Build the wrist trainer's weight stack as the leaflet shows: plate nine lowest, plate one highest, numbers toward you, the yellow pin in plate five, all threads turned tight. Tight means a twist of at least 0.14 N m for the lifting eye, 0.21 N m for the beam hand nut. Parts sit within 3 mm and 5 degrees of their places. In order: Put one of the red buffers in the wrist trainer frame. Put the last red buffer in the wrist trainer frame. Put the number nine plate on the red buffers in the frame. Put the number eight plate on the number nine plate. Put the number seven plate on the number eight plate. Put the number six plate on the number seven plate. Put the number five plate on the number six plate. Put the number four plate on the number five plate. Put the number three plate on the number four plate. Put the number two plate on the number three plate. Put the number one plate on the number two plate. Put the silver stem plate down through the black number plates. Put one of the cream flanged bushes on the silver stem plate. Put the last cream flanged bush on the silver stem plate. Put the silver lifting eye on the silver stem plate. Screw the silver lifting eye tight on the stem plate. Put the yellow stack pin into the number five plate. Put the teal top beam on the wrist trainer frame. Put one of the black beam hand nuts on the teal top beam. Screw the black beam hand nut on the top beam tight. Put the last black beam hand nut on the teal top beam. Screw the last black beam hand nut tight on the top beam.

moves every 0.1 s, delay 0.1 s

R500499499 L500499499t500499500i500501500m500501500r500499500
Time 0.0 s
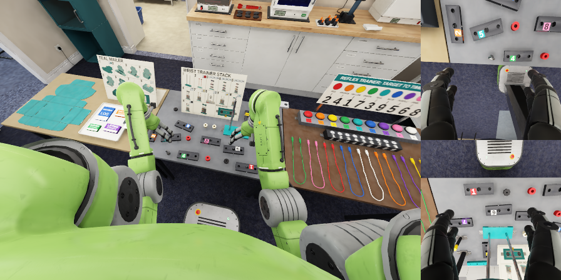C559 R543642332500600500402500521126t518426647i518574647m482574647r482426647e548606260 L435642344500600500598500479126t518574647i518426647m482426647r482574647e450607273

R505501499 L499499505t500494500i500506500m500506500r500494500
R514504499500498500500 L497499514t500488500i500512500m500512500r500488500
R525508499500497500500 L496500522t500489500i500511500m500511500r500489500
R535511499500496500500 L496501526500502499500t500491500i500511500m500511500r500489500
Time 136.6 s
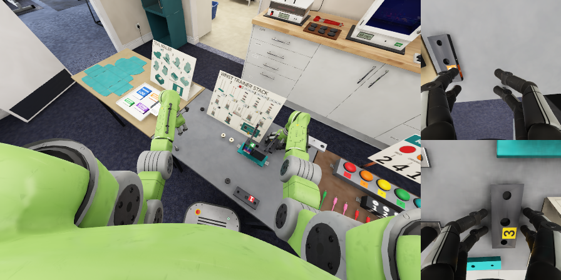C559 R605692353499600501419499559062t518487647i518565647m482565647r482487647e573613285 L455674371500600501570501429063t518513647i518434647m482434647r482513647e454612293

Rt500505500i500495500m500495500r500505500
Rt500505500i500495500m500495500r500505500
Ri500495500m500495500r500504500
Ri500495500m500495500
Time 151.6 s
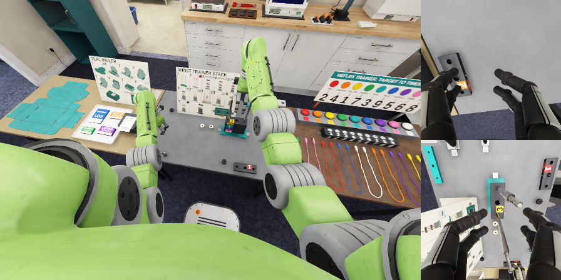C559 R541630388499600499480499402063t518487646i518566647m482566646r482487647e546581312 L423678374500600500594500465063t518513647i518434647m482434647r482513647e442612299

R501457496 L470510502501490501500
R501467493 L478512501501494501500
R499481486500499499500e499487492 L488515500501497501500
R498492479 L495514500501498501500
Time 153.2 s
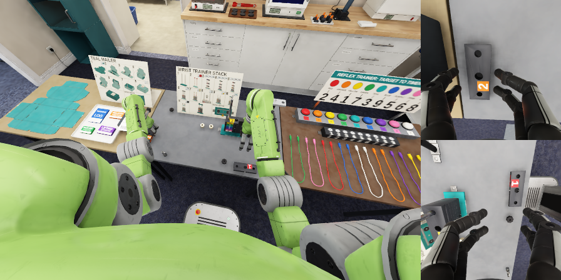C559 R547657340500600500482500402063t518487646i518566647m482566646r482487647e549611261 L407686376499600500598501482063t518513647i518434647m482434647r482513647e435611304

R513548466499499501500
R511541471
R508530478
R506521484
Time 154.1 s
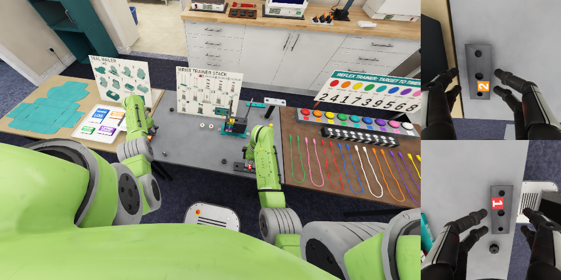C559 R552680324500600499483499401063t518487646i518566647m482566646r482487647e550620248 L407686376499600500598501482063t518513647i518434647m482434647r482513647e435611305

hold
R500500499 L502498498
hold
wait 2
L501505499
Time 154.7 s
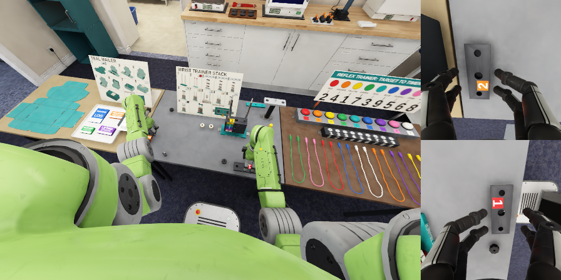C559 R552680324500600499483499401063t518487646i518566647m482566646r482487647e550620248 L407686376499600500598501482063t518513647i518434647m482434647r482513647e435611305

L501511499
L500513499
L500511499500500500500
L500508499
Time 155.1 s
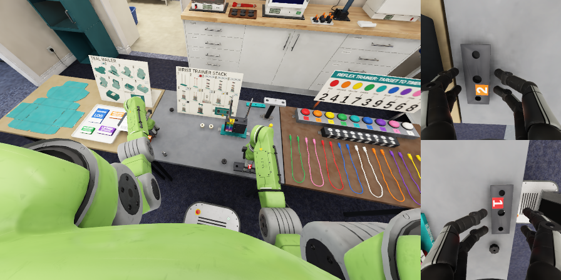C559 R552680324500600499483499401063t518487646i518566647m482566646r482487647e550620248 L407690376499600500598501482063t518513647i518434647m482434647r482513647e435612305

L501506499
hold
hold
Lr500501500
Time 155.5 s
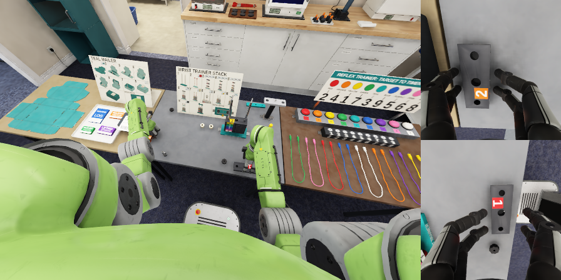C559 R552680324500600499483499401063t518487646i518566647m482566646r482487647e550620248 L407692376499600500598501482063t518513647i518434647m482434647r482512647e435612306

Lr500502500
Lt500497500i500502500m500502500r500497500
Lt500495500i500505500m500504500r500495500
Lt500495500
Lt500495500i500504500m500504500r500495500
Lt500495500i500504500m500504500r500495500
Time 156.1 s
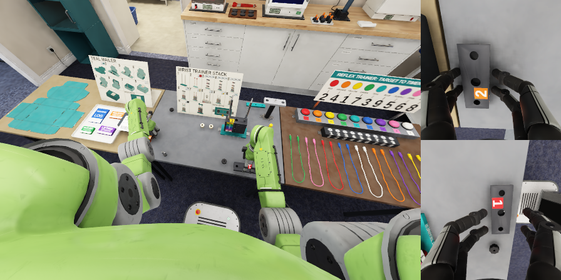C559 R552680325500600499483499401063t518487646i518566647m482566646r482487647e550620248 L407692376499600500598501482053t518508647i518439647m482438647r482508647e435612306

Li500504500m500504500
Li500500499m500504500
Lt500495497i500509501m500509501r500492496
Lt500484491i500529501m500528501r500477486
Lt500475483i500547495m500546495r500465474
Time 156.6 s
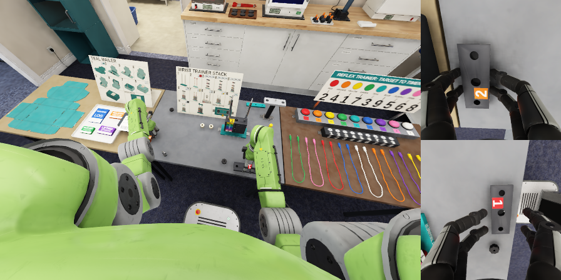C559 R552680324500600499483499401063t518487646i518566647m482566646r482487647e550620248 L407692376499600500598501482046t518504646i518442646m482442647r482504646e435612306

Lt500474482i500551493m500551493r500463471
Lm500550493r500464472
Lt500475483
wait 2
L500491499
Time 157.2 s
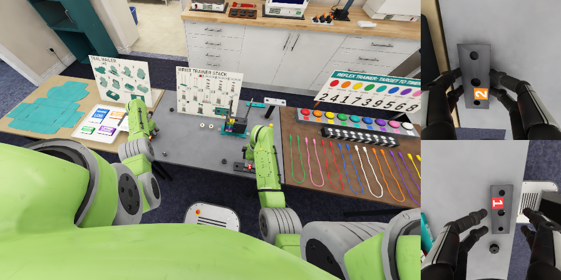C559 R552680324500600499483499401063t518487646i518566647m482566646r482487647e550620248 L407692376499600500598501482043t518502645i518443647m482443647r482502645e435613305

L500481499
Re500499501 L500469500e501495498
R501499499 L503460500500501500500e502493498
L510459500500503500500
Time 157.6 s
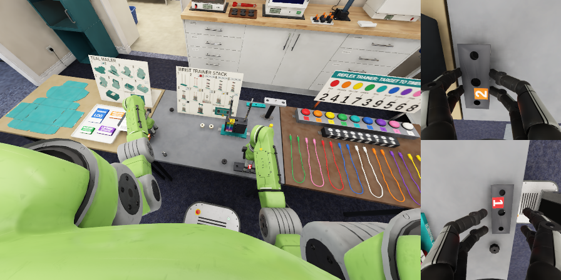C559 R552680324500600499483499401063t518487646i518566647m482566646r482487647e551620247 L408685376499600500598501482043t518503645i518443647m482443647r482503645e436612304

L518461500500506500500
L531462500500511499500
L541459502500515499500
L550458502500518499500
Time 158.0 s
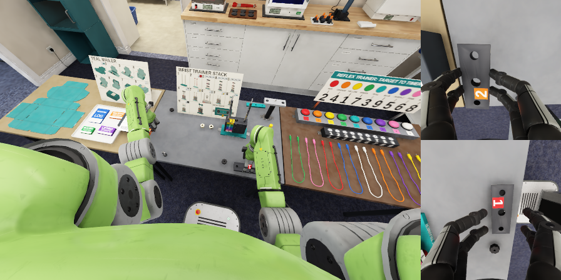C559 R552680324500600499483499401063t518487646i518566647m482566646r482487647e551620247 L417671376501600500596499471043t518503645i518443647m482443647r482503645e439609302

L554458502500519498500t500476484m500549493r500465474
L556457501500520498500
L556457501500521498500
L556458502501521498500
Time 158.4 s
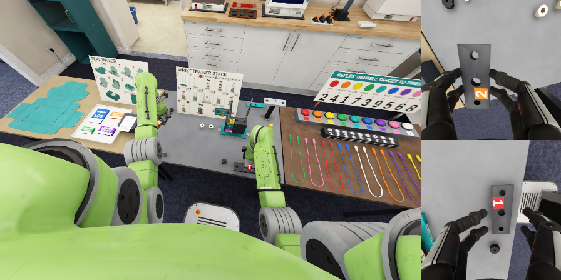C559 R552680324500600499483499401063t518487646i518566647m482566646r482487647e550620248 L438655377503600500584498446043t518503645i518443647m482443647r482503645e446603301

L556459502501521497500e518482505
L557460502501521497500e519483509
Re500500501 L557460502501520498500e520479509
L558459502502521498500
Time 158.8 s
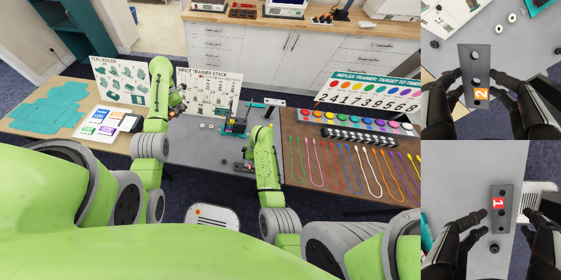C559 R552681324500600499483499401063t518487646i518566647m482566646r482487647e550620247 L461640378506600500565496424043t518503645i518443647m482443647r482503645e454597302

L558459501502521498500
L558460500502521498500
L558461500502520498500
L558464500502520499500
